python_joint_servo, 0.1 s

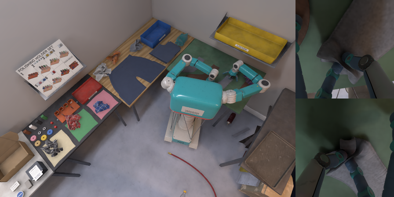R joints 63 74 -58 111 88 -87 -106, 439 -336 819, 0 0 -100, -91 41 0, 1, tips 0 -5 123, 78 0 121, 0 9 123, -80 0 120. L joints 102 3 -81 91 -88 81 26, 286 -124 819, 1 0 -100, 13 -99 0, 1, tips 0 4 124, 75 0 122, 0 -10 124, -85 0 118. Torso joints 330. Base. Camera -734 123 2350, 41 19 -89, 28 -96 -8
right.servo_j([1.108, 1.296, -1.015, 1.936, 1.531, -1.527, -1.847])
right.gripper.move(0.001)
right.move_thumb(0.000, -0.005, 0.123)
right.move_index(0.078, 0.000, 0.121)
right.move_middle(0.000, 0.009, 0.123)
right.move_ring(-0.080, 0.000, 0.120)
left.servo_j([1.785, 0.045, -1.411, 1.596, -1.534, 1.412, 0.460])
left.gripper.move(0.001)
left.move_thumb(0.000, 0.004, 0.124)
left.move_index(0.075, 0.000, 0.122)
left.move_middle(0.000, -0.010, 0.124)
left.move_ring(-0.085, 0.000, 0.118)
torso.move(0.330)
base.move(0.000, 0.000, 0.000)

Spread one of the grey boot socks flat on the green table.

right.servo_j([1.132, 1.312, -0.996, 1.956, 1.563, -1.557, -1.834])
right.gripper.move(0.000)
right.move_thumb(0.000, 0.020, 0.103)
right.move_index(0.076, 0.000, 0.121)
right.move_middle(0.000, -0.026, 0.093)
right.move_ring(-0.079, 0.000, 0.121)
left.servo_j([1.808, 0.063, -1.383, 1.608, -1.508, 1.435, 0.460])
left.gripper.move(0.000)
left.move_thumb(0.000, -0.022, 0.103)
left.move_index(0.075, 0.000, 0.121)
left.move_middle(0.000, 0.026, 0.093)
base.move(0.000, 0.000, 0.001)
